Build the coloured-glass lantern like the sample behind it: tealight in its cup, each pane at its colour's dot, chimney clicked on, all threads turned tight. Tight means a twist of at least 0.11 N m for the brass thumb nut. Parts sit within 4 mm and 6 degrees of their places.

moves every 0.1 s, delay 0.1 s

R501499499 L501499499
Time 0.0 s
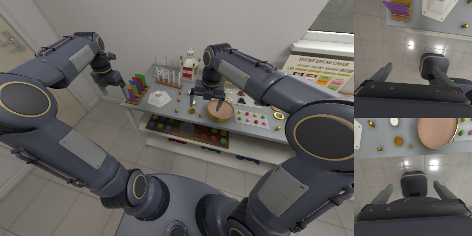C552 R532601345500600500597500476110e557535271 L425599363500600500597500476110e428536284 E514552

R501498499 L501497499
R501493499e500494501 L500493499e500494501
R500487498e500486500 L500486499e500486500
R500480498e500480500 L500480498e500480500
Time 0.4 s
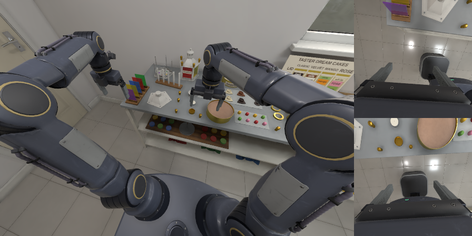C552 R532601345500600500597500476110e557535271 L425599363500600500597499476110e428537284 E514552

R500475499e500479500 L501475498e500479500
R501471499e500478500 L501471499e500478500
R501475499e500478500 L501474499e500478501
R501477499e500477500 L501476499e500477501
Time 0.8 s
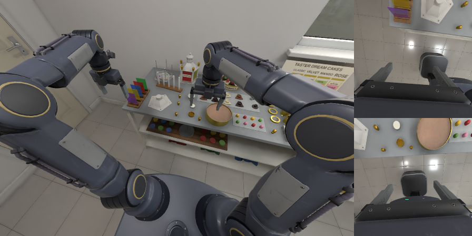C552 R532600345500600500597500476110e557536271 L425597363500600500597500476110e428537284 E514552

R501477499e500478501 L501477499e500478501
R501478499e500478500 L501478499e500478501
R500478499e500478500 L501477499e500478500
R500478499e500478500 L501478498e500478500
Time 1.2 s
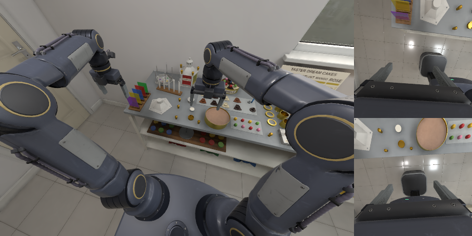C552 R532600345500600500597500476110e557536271 L425597363500600500597499476110e428537284 E514552

R501477499e500479500 L500477498e500479500
R501477499e500479500 L500477499e500479501
R501477498e500478500 L501476499e500478501
R500479498e500478500 L501479499e500478501
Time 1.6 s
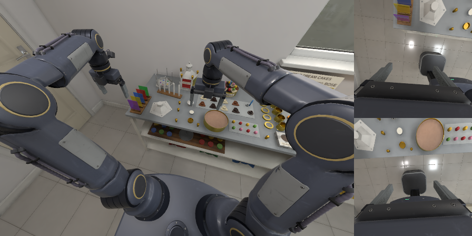C552 R532599345500600500597500476110e557536271 L425597363500600500597499476110e428537284 E514552

R501479499e500478500 L501478499e500478500
R501479499e500478501 L501479499e500478501
R501484499e500479501 L501483498e500478501
R501490498e500486501 L501490498e500485501
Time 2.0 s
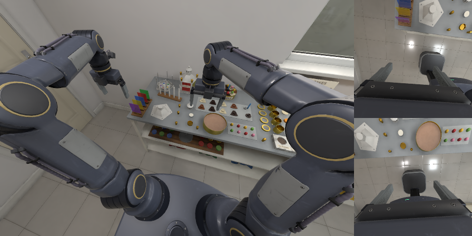C552 R532600345500600500597500476110e557536271 L425598363500600500597500476110e428537284 E514552

hold
hold
L500498499
R500498499
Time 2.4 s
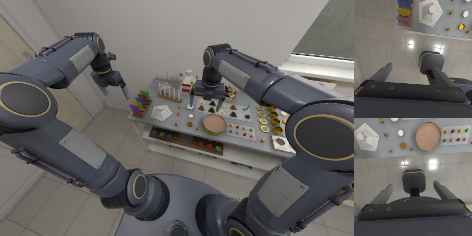C552 R532602345500600500597500476110e557535271 L425599362500600500597499476110e428536284 E514552

hold
R503500497500500500460 L503501499500500500460
R508502493500500500460 L509505500500501500460
R517504485500500500460 L519512503501503500460
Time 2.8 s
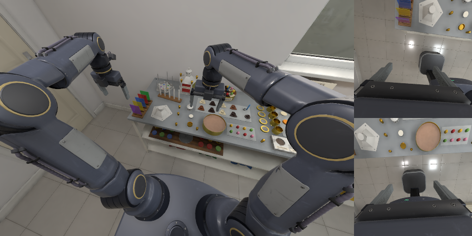C552 R532602344500600500597500476110e557535271 L426599363501600500597499476110e428536284 E514552

R528507476 L531521506501506500500
R539510467500500500460 L541530508501509500500
R547513461500500500460 L550538510501512500470
R551514458500500500465 L553540511502514500500
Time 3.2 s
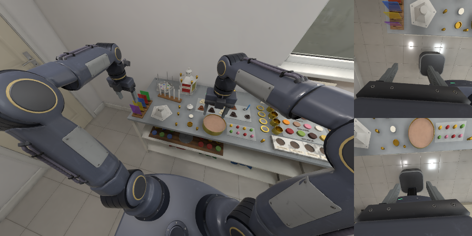C552 R544605334500600500597500476070e564532262 L439610366500600500594500466073e429536288 E514552

R552515456 L556542512502516499500
R552515455500500500500 L556542512502518499500
R551515456 L555541512502519499500
R552515456 L555542512502520499500
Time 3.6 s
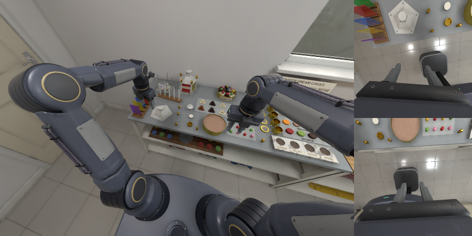C552 R565612317500600500597500476036e576532244 L461627371501600502584500445065e433539299 E514552

R552514457 L554541512502520498500
R549514458 L555542513502520498500
R544512462 L555541513502520498500
R535510470 L554541512502519498500
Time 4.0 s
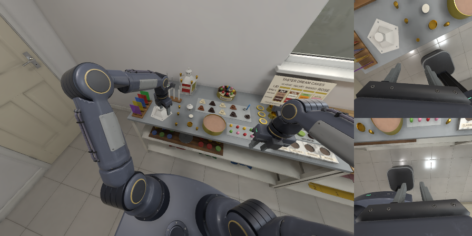C552 R585618300500600500597501476036e583535226 L484645376504600503565500424065e442547315 E514552

R524506479 L554541512502519498500
R513503488 L554542512502518498500
R505501495 L553541513501516498500
R501500498 L551542512501515498500
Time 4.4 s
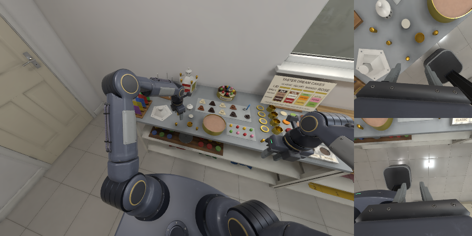C552 R594621292500600500597500476036e584537218 L506662381507600504543500410065e454559330 E514552

L547543511501513499500
L538543509501511499500
L524536506501507499500
L511527503501504499500
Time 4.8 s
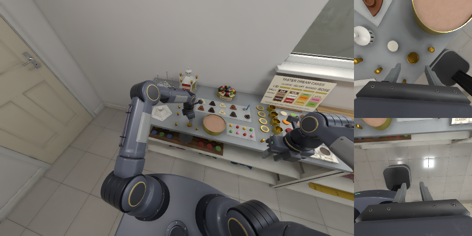C552 R594621292500600500597500476036e584537218 L524680385509600502527500404065e468576339 E514552

L502517502
L499511500
hold
hold
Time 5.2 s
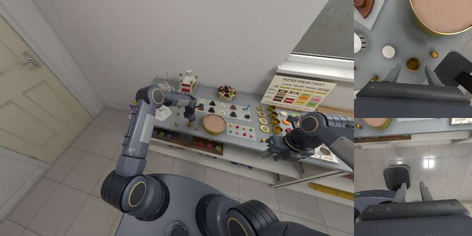C552 R594621292500600500597500476036e584537218 L526687386510599503524500403065e472583342 E514552

hold
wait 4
R499498499 L499498499
hold
hold
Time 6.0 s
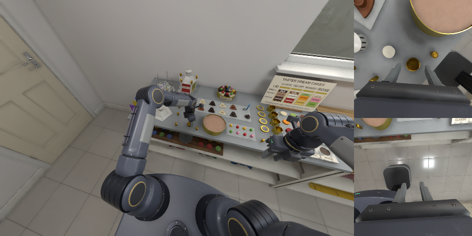C552 R594620292500600500597500476036e584537218 L526687386510599503525500403065e472583342 E514552

hold
L499507499
L498515499500501500500
L498518499
L499515500
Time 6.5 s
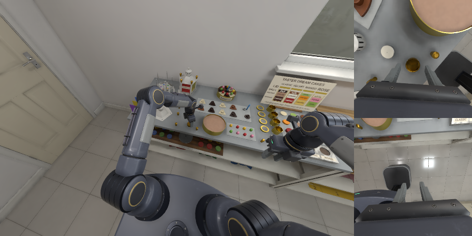C552 R594620292500600500597500476036e584537218 L525690385510599503524500403065e472585342 E514552

L500509499
hold
R498499498
hold
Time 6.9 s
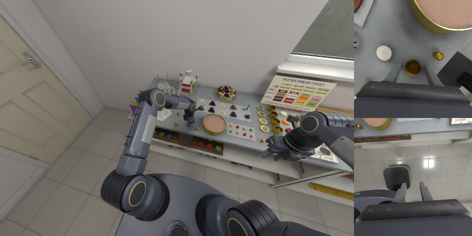C552 R594620292500600500597500476036e584537218 L525694386510599503524500403065e473587343 E514552

R499500499 L499499499500500500475
hold
hold
R499499499
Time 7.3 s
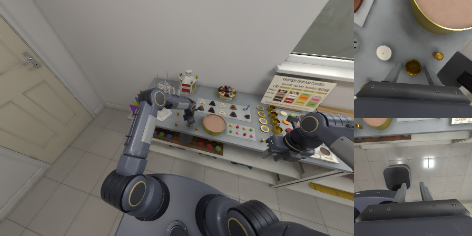C552 R594621292500600500597500476036e584537218 L525694386510599503524500403064e473587343 E514552

hold
hold
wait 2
L500493499
L498485499
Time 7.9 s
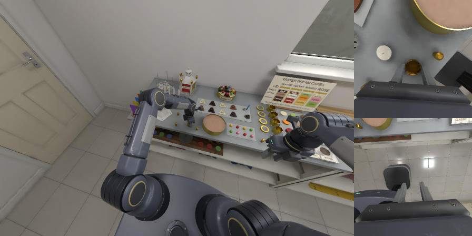C552 R594621292500600500597500476036e584537218 L525694385510599503524500403043e473587343 E514552

L491473501
L481464503
L465462506
L451464509
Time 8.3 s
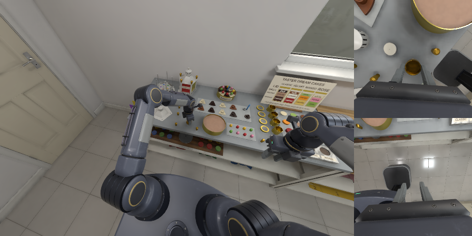C552 R594621292500600500597500476036e584537218 L522685386510599503524500403043e469580341 E514552

L442468510
L441470510
L441472510e457486489
L442473510e460489489
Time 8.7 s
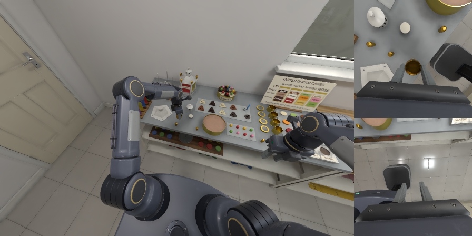C552 R594621292500600500597500476036e584537218 L501671390510599503524501403043e453570337 E514552

L440472511e464489487
L442472510
L448475509
L455478508
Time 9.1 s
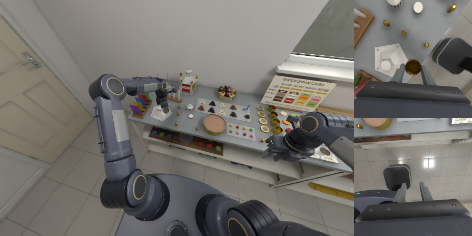C552 R594621292500600500597500476036e584537218 L480661394510599503524500403043e438566332 E514552

L468485506
L481491502
L491495501500500500500
hold
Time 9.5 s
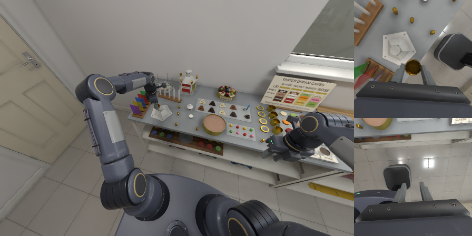C552 R594621292500600500597500476036e584537218 L463654398510599503524500403043e431564329 E514552

L500499499
hold
L500499499
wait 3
L501499499
hold
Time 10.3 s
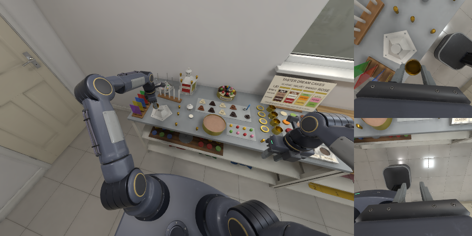C552 R594621292500600500597500476036e584537218 L462653398510599503524500403043e431564329 E514552

hold
hold
B501502497
B506509489
L499500499 B512519477
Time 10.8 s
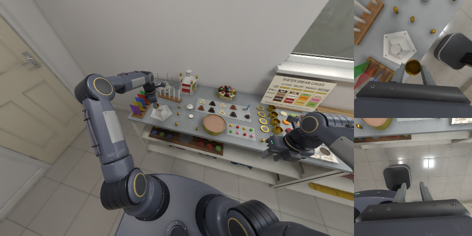C552 R594621292500600500597500476036e584537218 L462653398510599503524500403043e431564329 E514552

B520530464
B526539452
B531545443
B535550436
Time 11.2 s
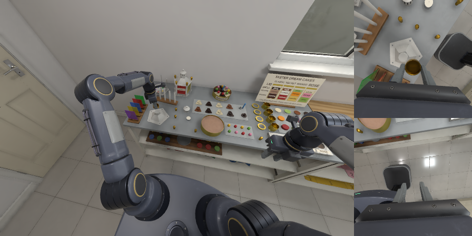C552 R594621292500600500597500476036e584537219 L462653398510599503524500403043e431564329 E514552

B539555430
B539556430
B541558427
B538554432
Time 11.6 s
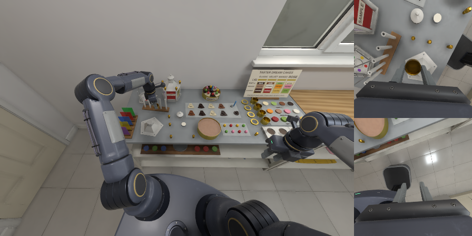C552 R594621292500600500597500476036e584537219 L462653398510599503524500403043e431564329 E514552

B536551435
B531545442
B526537453
B520529464
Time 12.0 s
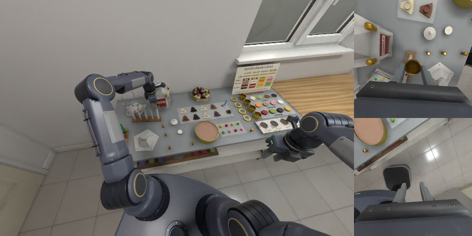C552 R594621292500600500597500476036e585537217 L463654398510599502524500403043e432564328 E514552

B513520475
B506510488
hold
hold
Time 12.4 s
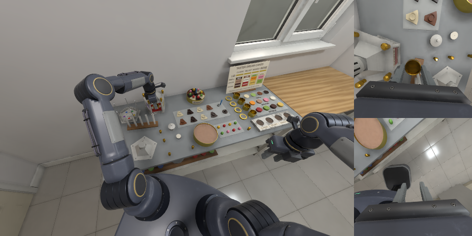C552 R594621291500600500597500476036e584538217 L463654397510599502524500403043e432564328 E514552

hold
hold
hold
hold
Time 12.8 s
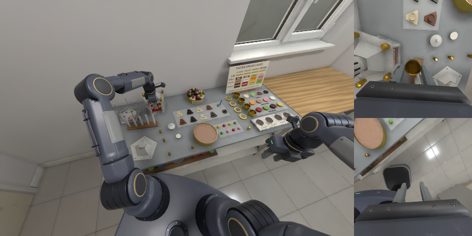C552 R594621292500600500597500476036e584537218 L462653398510599503524500403043e431564329 E514552

hold
L495494500500497500500
L487490502500493500500
L470488505500484500500
L454490508500474500500
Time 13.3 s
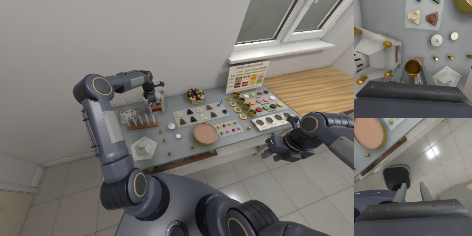C552 R594621292500600500597500476036e584537218 L460652398510599503528500404043e430563328 E514552

L439493511500461500500
L432495513500452500500
L431497513500449500500
L430498513500447501500
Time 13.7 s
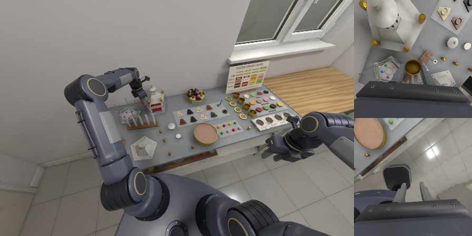C552 R594621292500600500597500476036e584537218 L438649403508599507571500429043e426563326 E514552

L430500512500448501500
L431503512501450501500
L444515509501461500500
L459530506500472500500
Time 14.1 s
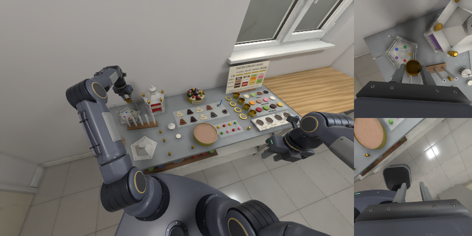C552 R594621292500600500597500476036e584537218 L409649409501600510600500494043e423569329 E514552

L479546503500485500500
L494554501
L500549499
L501537499
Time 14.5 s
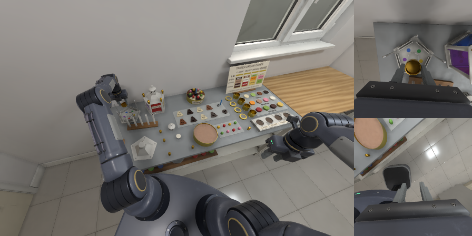C552 R594621292500600500597500476036e584537218 L398666411498600509598500521043e420581334 E514552

L501524498
L501514498
L501506499
hold
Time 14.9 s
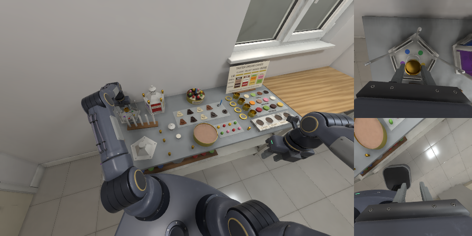C552 R594621292500600500597500476036e584537218 L399678410498600510598500521043e419587336 E514552

hold
hold
hold
hold
L501498499
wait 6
L500504499500500501500
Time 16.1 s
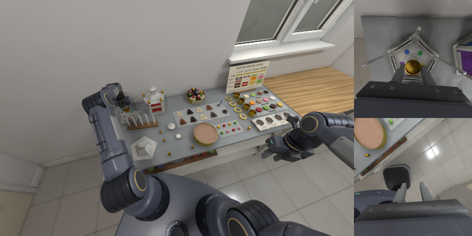C552 R594621292500600500597500476036e584537218 L399678411498600510598500521043e419587336 E514552

L500510498
L501518498
L500522498
L500519499
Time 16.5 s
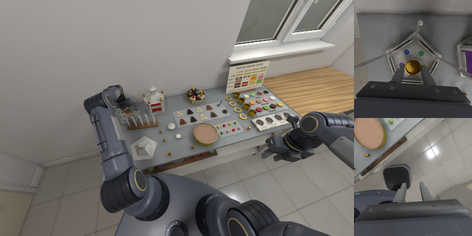C552 R594621292500600500597500476036e584537218 L399684410497600509598501521043e419589337 E514552

L500514499
L501510500
L500508499
L500504499
